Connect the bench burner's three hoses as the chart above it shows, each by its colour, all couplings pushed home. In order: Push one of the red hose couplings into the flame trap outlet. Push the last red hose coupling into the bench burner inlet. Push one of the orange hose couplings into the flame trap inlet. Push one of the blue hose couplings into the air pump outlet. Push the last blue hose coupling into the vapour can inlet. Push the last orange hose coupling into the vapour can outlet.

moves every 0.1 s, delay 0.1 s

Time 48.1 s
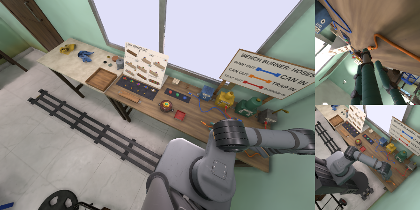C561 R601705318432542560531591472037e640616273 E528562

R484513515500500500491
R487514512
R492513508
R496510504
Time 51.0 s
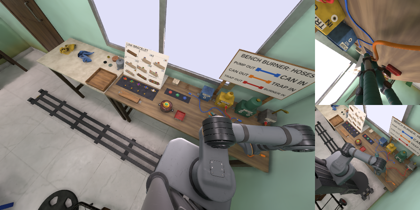C561 R605698337471543585513590459018e630608274 E528562

R514500514500518500500
R514500514500518500500
R513501514500518500500
R513503513500518500500
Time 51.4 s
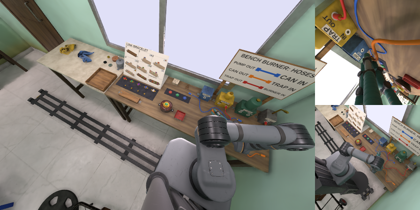C561 R611698344494543590502590457018e625609276 E528562

R514505512500518500500
R514506512500519500500
R514507512500519499500
R513508512500518499500
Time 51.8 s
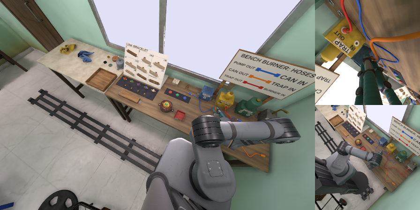C561 R617701349519544588490590458018e619612284 E528562

R512509510500517500500
R511508509500516500500
R508506507500512499500
R504504505501508499500
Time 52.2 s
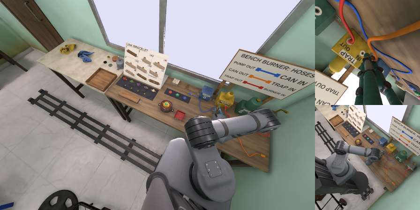C562 R622704352538544581481590460018e611616296 E528562

R502502503
hold
hold
hold
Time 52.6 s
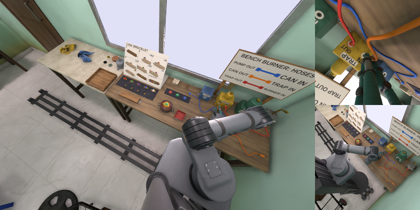C561 R623705353541543581480590462018e609617298 E528562

hold
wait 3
R502500504499500500500
R504500508499501500500
R504500510
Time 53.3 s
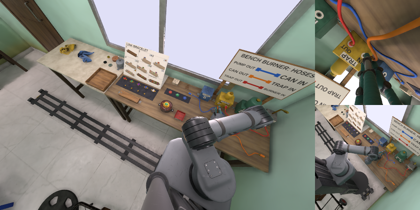C561 R623705354541543580480590461018e608616300 E528562

R504500509
R503500508
R504500506
R504500507
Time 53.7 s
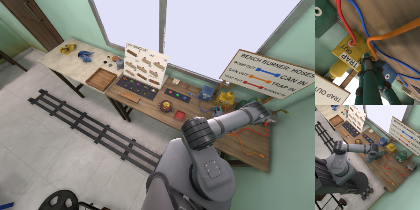C561 R625705358541544580480590461018e607615304 E528562

R504500508
R504499509
R506499511500500500500
R506499511
